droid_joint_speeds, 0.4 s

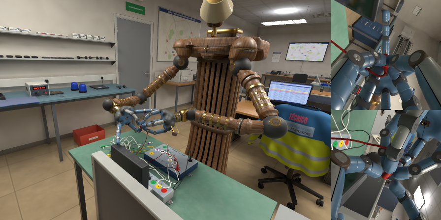R joints 49 44 -73 88 114 -74 -49, 669 -25 277, -12 96 -25, 40 28 88, 24, tips 0 -22 163, 146 0 158, 0 22 163, -145 0 158. L joints 57 59 -119 129 -25 -50 -30, 650 -17 283, 83 -52 -21, 56 77 31, 6, tips 0 11 176, 11 2 175, 0 -15 179, -13 1 178. Torso joints 398. Base. Camera 1219 665 661, -70 -65 -30, -69 72 5

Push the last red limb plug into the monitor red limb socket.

[0.10, 0.08, 0.04, -0.05, 0.08, -0.17, -0.04, 0.88, 0.000, 0.000, 0.000, 0.000, 0.000, 0.000, 0.000, 0.000, 0.000, 0.000, 0.000, 0.000, 0.00, 0.12, 0.06, 0.06, 0.35, -0.11, 0.01, 1.00, 0.000, 0.000, 0.000, 0.003, -0.004, 0.000, 0.000, 0.000, 0.000, 0.003, 0.000, -0.003, -0.002, 0.000, 0.000, 0.000]
